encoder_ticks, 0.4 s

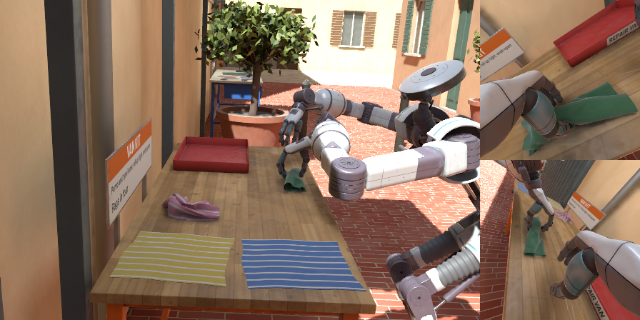R joints 112 81 -64 114 113 -59 -27, 660 -339 963, 10 14 -99, 55 82 17, 59, tips 21 18 153, 30 98 155, 6 98 155. L joints 118 27 -76 122 49 -100 88, 665 -67 894, 3 -5 -100, -100 -1 -3, 52, tips 21 -22 153, 30 -94 155, 5 -94 155. Torso joints 270. Base. Camera 881 1900 1459, 0 -97 -26, -100 -2 4
3327,2968,1325,3340,3330,1372,1741,59,21,18,153,30,98,155,6,98,155,3386,2354,1182,3441,2601,906,3048,52,21,-22,153,30,-94,155,5,-94,155,270,0,0,2048

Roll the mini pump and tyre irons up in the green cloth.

3327,2967,1324,3341,3329,1372,1741,60,21,18,153,30,98,155,6,98,155,3422,2339,1192,3418,2654,876,3015,59,22,-17,153,30,-99,155,5,-98,155,271,0,0,2048
